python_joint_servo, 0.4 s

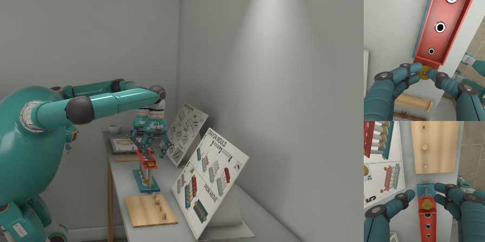R joints 103 89 -68 97 -77 96 30, 500 -365 993, 0 1 -100, -100 -6 0, 33, tips 0 -25 145, 12 25 146, -12 24 147. L joints 123 27 -80 79 -78 88 -83, 481 -82 951, 0 -1 -100, -95 -32 0, 11, tips 0 15 143, 12 -11 144, -12 -15 145. Torso joints 415. Camera 304 -1698 1392, 21 96 -19, 98 -21 4
right.servo_j([1.803, 1.545, -1.183, 1.690, -1.345, 1.669, 0.532])
right.gripper.move(0.033)
right.move_thumb(0.000, -0.025, 0.145)
right.move_index(0.012, 0.025, 0.146)
right.move_middle(-0.012, 0.024, 0.147)
left.servo_j([2.140, 0.470, -1.390, 1.379, -1.359, 1.532, -1.456])
left.gripper.move(0.011)
left.move_thumb(0.000, 0.015, 0.143)
left.move_index(0.012, -0.011, 0.144)
left.move_middle(-0.012, -0.015, 0.145)
torso.move(0.415)

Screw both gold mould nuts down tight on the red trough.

right.servo_j([1.803, 1.543, -1.184, 1.688, -1.346, 1.669, 0.533])
left.servo_j([2.133, 0.473, -1.394, 1.373, -1.355, 1.534, -1.428])
left.gripper.move(0.019)
left.move_thumb(0.000, 0.023, 0.145)
left.move_index(0.012, -0.021, 0.146)
left.move_middle(-0.012, -0.022, 0.146)
